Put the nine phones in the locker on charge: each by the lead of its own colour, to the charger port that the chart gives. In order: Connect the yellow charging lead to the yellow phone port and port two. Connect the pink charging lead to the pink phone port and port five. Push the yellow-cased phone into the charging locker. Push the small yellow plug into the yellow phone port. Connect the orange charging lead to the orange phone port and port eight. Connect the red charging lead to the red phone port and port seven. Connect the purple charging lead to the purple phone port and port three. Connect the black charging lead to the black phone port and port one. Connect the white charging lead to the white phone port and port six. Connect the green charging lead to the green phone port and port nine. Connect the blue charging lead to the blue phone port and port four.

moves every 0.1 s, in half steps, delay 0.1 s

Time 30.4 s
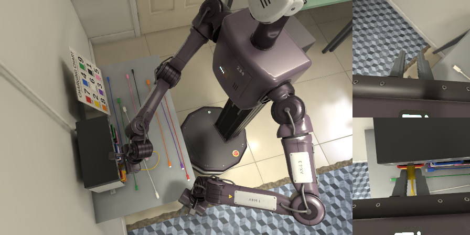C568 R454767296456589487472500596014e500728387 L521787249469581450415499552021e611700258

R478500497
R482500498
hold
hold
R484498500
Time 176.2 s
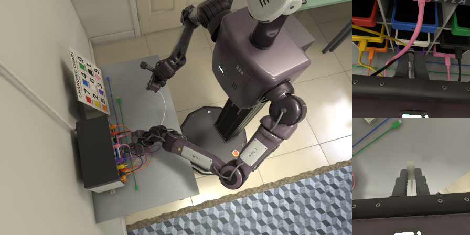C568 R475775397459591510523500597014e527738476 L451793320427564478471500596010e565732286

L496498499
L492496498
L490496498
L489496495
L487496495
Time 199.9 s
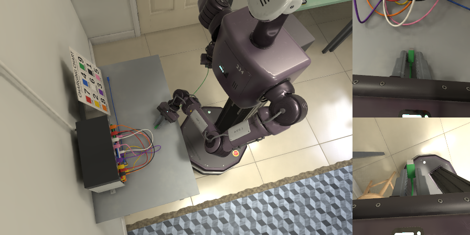C568 R556804451501597525600499499014e537699501 L485813359444564448432500573011e553739316

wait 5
L502498498
hold
hold
R472494489504490501500e479510495 L516482504506500493500
R437490481508478502500e466514496 L526466510513500487500
R413488476510472502500e482510498 L528458511514502483500
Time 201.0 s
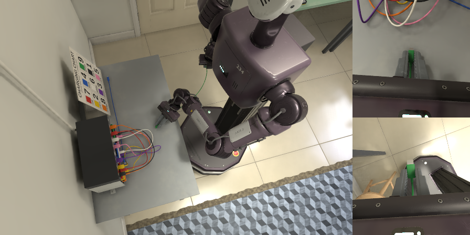C568 R549803449498596528600500507014e533701500 L488809360447569451432499573010e555740312

R405486476510468502500e503516497 L527454508512502484500
R405484476510466502500e500528492 L523442499506508493500
R405486476509468504500e490528490 L517432489500518502500
R403484476509468504500 L505430479494524509500
R407482475509466504500 L497436470491524514500
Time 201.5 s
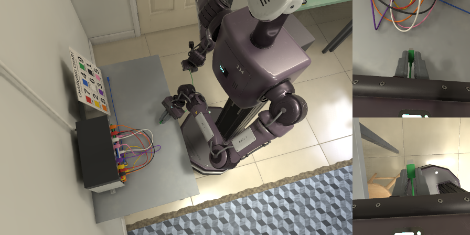C568 R522799442486593534593500538014e532707498 L493793359444573461442499581010e556735299

R416480474507466504500 L486442472491526514500
R418476475505466503500 L473450475491528512500
R428474475503466503500 L451466481494528509500
R432470474501466504500 L429480486499528506500
R436468473502466502500 L419492488501522504500
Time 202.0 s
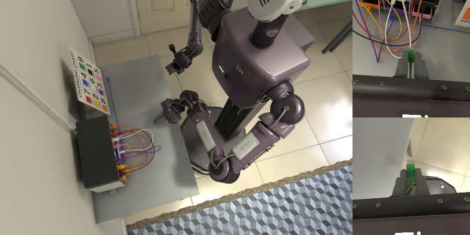C568 R500793435473591532576500565014e532712496 L481782353429565473465500594010e556727288

R441466472500466500500 L417498485500514502500e519522506
R441464472500466502500 L420498482500508500500e507520516
R442464474500466502500 L424498481e501520523
R442464474500464502500 L427500479
R445464473500464502500 L431500478
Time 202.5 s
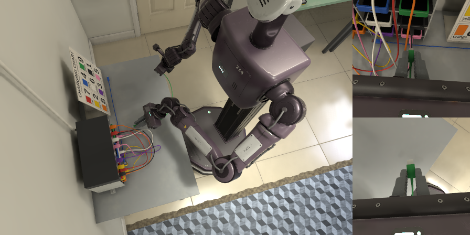C568 R483783427464591521550500586014e547723490 L459782348427564478472500596010e558732292

R443464472502464502500 L439498480
R445466473502466500500 L448500484
R456472478500474500500 L458500486
R469478485500480500500 L466498488
R483488492 L481496494
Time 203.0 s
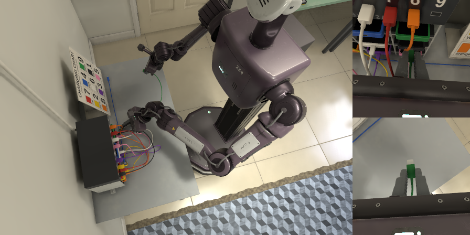C568 R469776421460591510525500597014e557741473 L444782343427564478471500596010e554732298

hold
hold
hold
L498496498
L493496496
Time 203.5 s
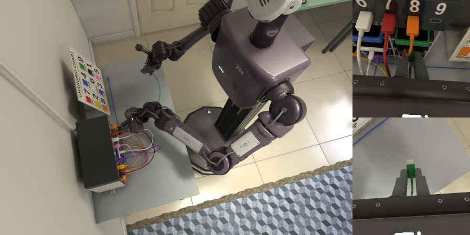C568 R468775421459591510524500597014e557741472 L444782343427564478471500596010e554732298

R502498498 L490496498
L490496498
L489496495
L485496493
L481496492
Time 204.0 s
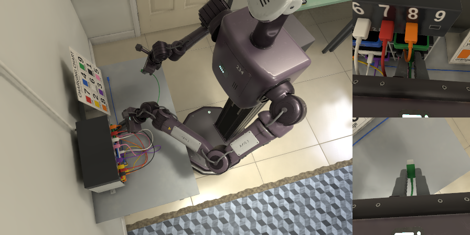C568 R469775421459591510524500597014e556741472 L441781342427565478472500596010e552732300

L481496492
L483496492
hold
hold
L497496497
L502498498501500504511
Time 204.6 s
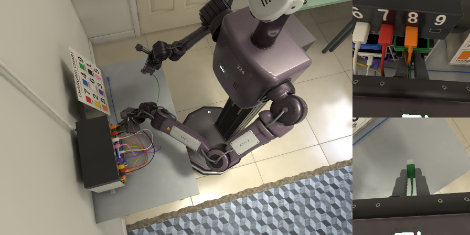C568 R469775421459591510524500597014e556741472 L440781342428566478472500596010e552732301

L504498499
hold
hold
hold
hold
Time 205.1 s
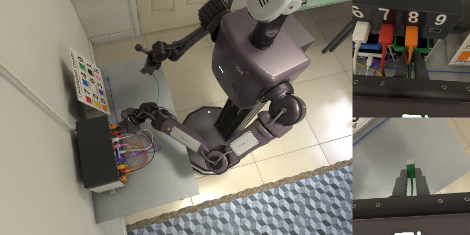C568 R468775421459591510524500597014e556741472 L440781342427565479472500596021e552732300

hold
L502500498
hold
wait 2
R503490476500494502500 L521484505
R505482450500486502500 L543472510e512496476
